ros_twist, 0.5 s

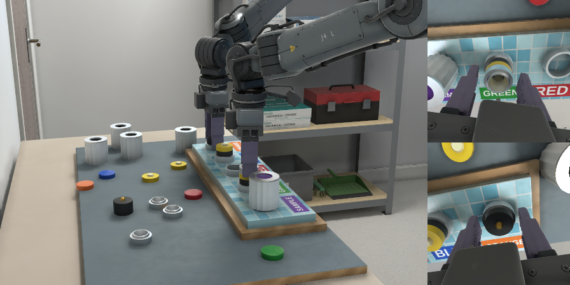R 141 -235 72, 0 0 -100, 0 -100 0, 54. L 141 51 95, 0 0 -100, -25 -97 0, 54. Base. Camera 467 1106 474, -23 -93 -29, -97 24 -1

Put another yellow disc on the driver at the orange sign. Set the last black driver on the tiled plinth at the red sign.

right_twist: {linear: {x: 0.079, y: 0.046, z: 0.062}, angular: {x: 0.00, y: 0.00, z: 0.00}}
right_gripper: {position: 0.054}
left_twist: {linear: {x: 0.145, y: -0.011, z: 0.014}, angular: {x: 0.00, y: 0.00, z: 0.00}}
left_gripper: {position: 0.054}
cmd_vel: {linear: {x: 0.000, y: 0.000}, angular: {z: 0.000}}
